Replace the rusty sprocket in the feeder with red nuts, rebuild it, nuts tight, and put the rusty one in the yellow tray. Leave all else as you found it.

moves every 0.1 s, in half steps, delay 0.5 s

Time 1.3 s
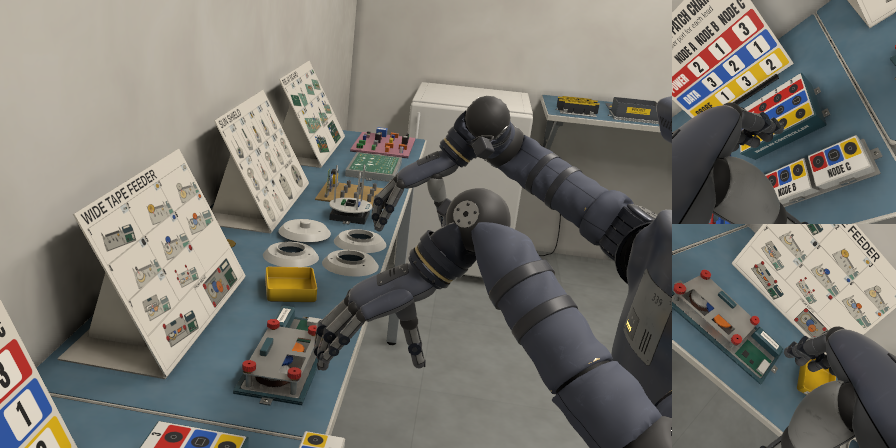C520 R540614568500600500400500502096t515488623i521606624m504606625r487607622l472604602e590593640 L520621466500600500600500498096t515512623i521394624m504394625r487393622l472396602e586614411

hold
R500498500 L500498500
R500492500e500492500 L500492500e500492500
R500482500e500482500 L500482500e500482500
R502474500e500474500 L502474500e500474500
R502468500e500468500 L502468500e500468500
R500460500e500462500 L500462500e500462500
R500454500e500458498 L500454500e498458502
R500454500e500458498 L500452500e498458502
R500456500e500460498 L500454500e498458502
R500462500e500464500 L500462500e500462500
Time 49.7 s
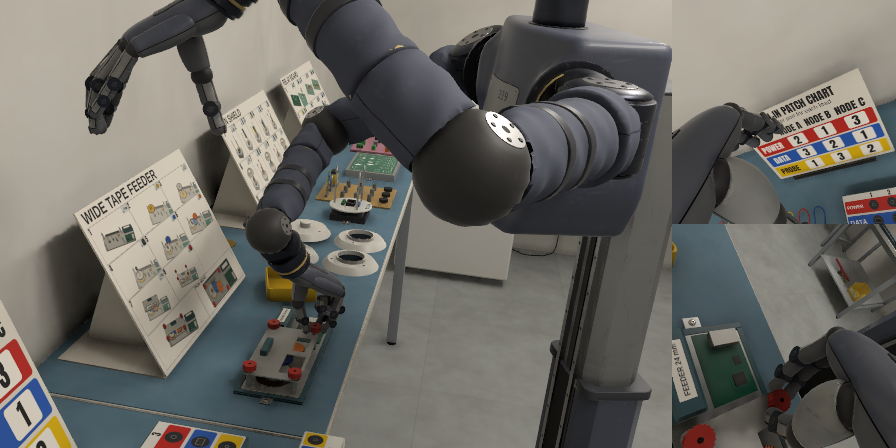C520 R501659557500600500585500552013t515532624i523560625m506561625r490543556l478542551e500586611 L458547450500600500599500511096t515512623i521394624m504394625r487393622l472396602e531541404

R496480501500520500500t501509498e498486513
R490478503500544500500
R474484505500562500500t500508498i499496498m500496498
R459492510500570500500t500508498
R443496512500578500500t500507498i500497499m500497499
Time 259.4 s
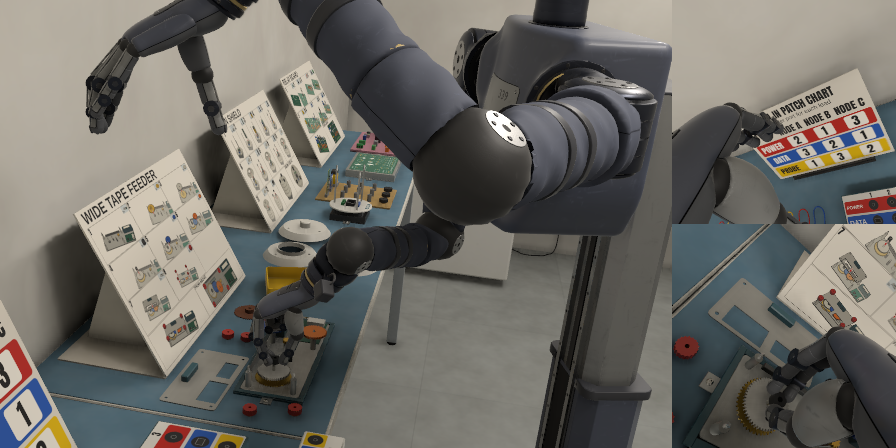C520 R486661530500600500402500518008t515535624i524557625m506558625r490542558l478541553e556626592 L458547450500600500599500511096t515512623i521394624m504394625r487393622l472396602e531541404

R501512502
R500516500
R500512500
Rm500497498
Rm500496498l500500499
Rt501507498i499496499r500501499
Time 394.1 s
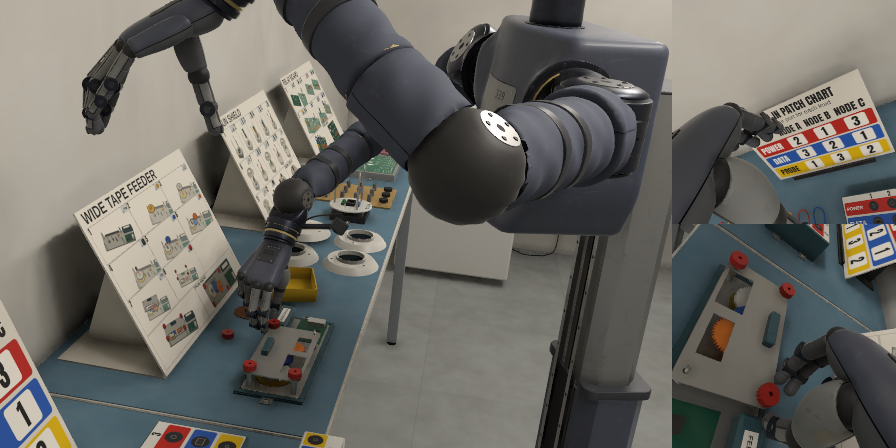C520 R479660561498600501482500402026t515527625i520570626m505566625r490540561l478540556e527584645 L456548451500600500599500511096t515512623i521394624m504394625r487393622l472396602e531541404

R498500499501394498500
R493500496501394498500i500504501r500500502l501500501e436498421
R497500497502394499500t500499500i499504501m500501500r500500502l501500502
R499498498502394499500i499504501r500500502
R502500499502394499500i499504501r500500502
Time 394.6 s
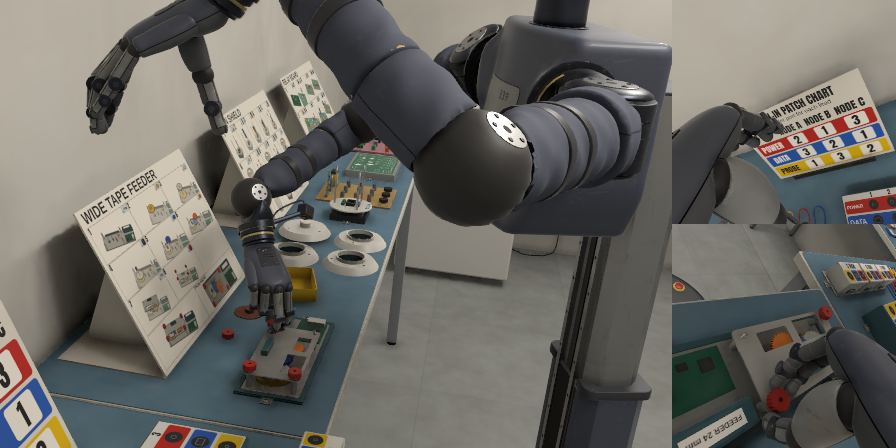C520 R484661561499600500560500420022t515527625i524561624m506566625r490540561l478540556e514586633 L458547451500600500599500511096t515512623i521394624m504394625r487393622l472396602e531541404

R502500499502398501500i500503500l500500501e462486440
R500500500502428499500
R498500499502470499500
R498500501500494500500i500499500r500500501
Rl500500501
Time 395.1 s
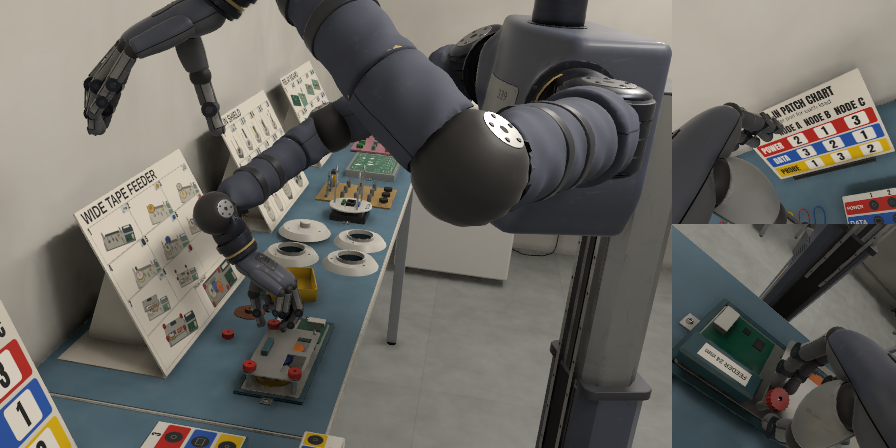C520 R483661560500600499600500508025t515526625i523566625m506567625r490540564l479540558e500585613 L458547450500600500599500511096t515512623i521394624m504394625r487393622l472396602e531541404

Rt500502500m500499500r500500501
Rt500506500i500495500m500496500
R499500498500502500500
R499500498500510500500t500505500i500495500m500496500
R500500500500520500500i500499500m500499500
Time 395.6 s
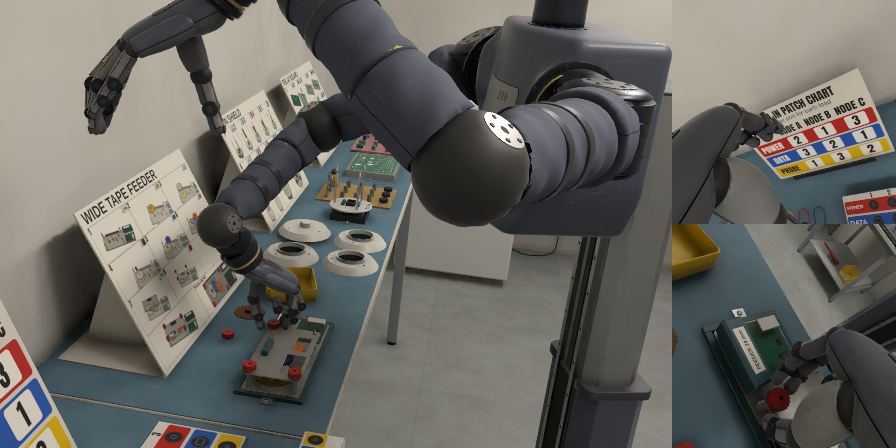C520 R483661560500600500592500540026t515526624i523567625m506567625r490540565l478539559e497583609 L458547451500600500599500511096t515512623i521394624m504394625r487393622l472396602e530541404

R501500502500542500500t501508497i499496498m500497498r500500498l501500499
R502500501500568500500t502514495i499493497m500494497r500500497l501500497
R501500502500584500500t502514495
R502500501500594500500t503516495i499493498m500494498r500500497e536504561
R502500501498598501500t503518494i499492498m499493498r500500497l501500498
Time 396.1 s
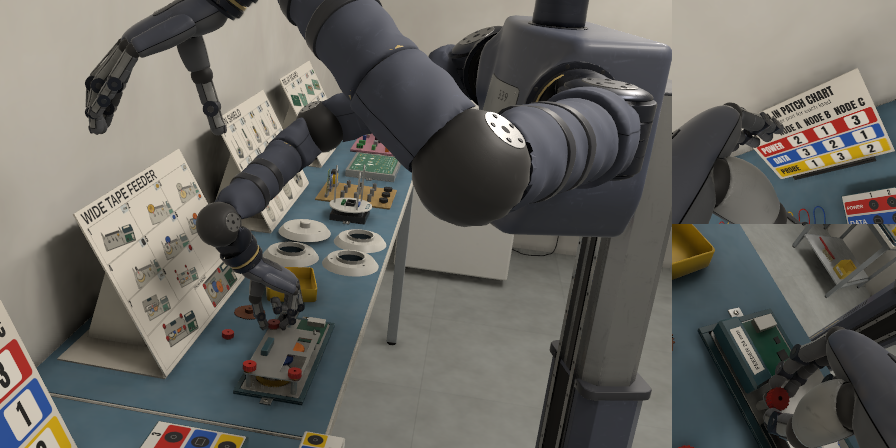C520 R483661560500600500596500528017t514532625i524563626m506563625r490540566l478539559e498584609 L457547450500600500599500511096t515512623i521394624m504394625r487393622l472396602e530541404

R502498501498598501500t504519493i498491497m499492497l501501498
R502500499500598500500r500500497l500501498
R502500499500600500500t504519493i498490497l500500498e557492569
R502500499499600502500r500501497l500500498
R502500499499598502500
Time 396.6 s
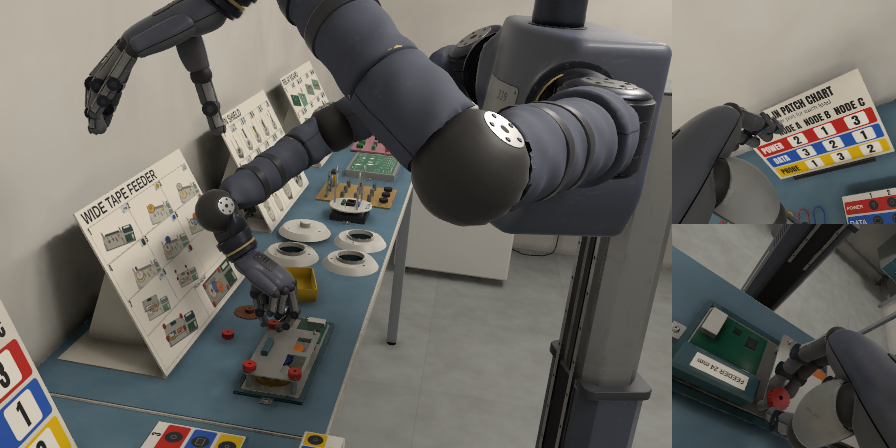C520 R482661560500600500589500455013t514534624i524562625m506562624r490540562l479540556e506586623 L457547451500600500599500511096t515512623i521394624m504394625r487393622l472396602e531541404

R502500499500592500500r500501498l500501498
R501500498500586500500e553506533
R501500496498584501500t504518494i499491498m500493498r500501498e570536520
R501500496498582501500l500501499e586562503
R501500498500584500500t506520493i498491497m500492497r499501499e585572486
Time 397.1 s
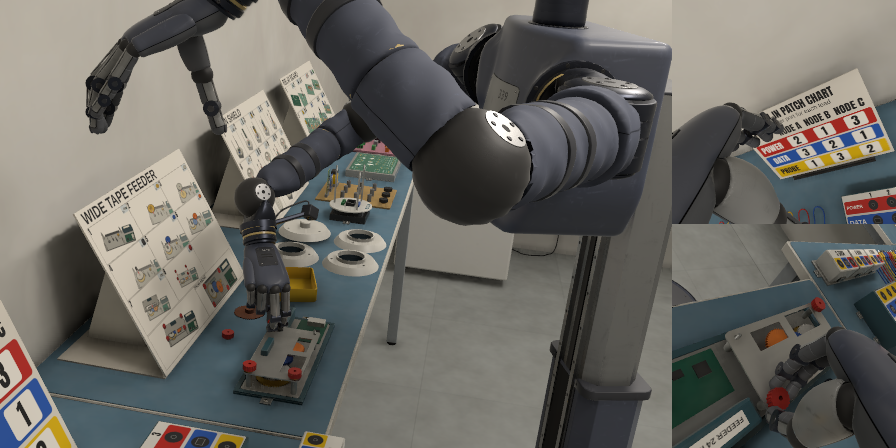C520 R483661561500600501517501401013t514534624i524562625m505561624r490541558l479540553e521584641 L458547451500600500599500511096t515512623i521394624m504394625r487393622l472396602e531541404

R501500498502590499500t507518494i498493498m500493497r499502499
R499500498502598501500t508516495i498494498m500493497
R500500500501602502500t508514495i499495498m500494497r500501500
R498500501500602500500t508514496
R498500501502602499500t508513496
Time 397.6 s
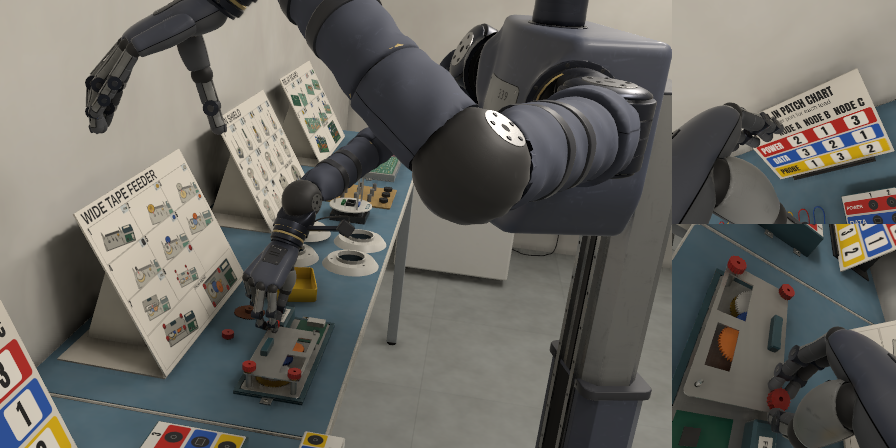C520 R483661560501600500441500419013t511534624i524561625m506562625r490542556l478542551e540594644 L458547451500600500599500511096t515512623i521394624m504394625r487393622l472396602e531541404

R498500501504598499500t508516495i498494498m500493497
R500500500502564499500t509517494i498492497m500493497
R502500499502524499500t509518494
Rt510518494
Rm500492497
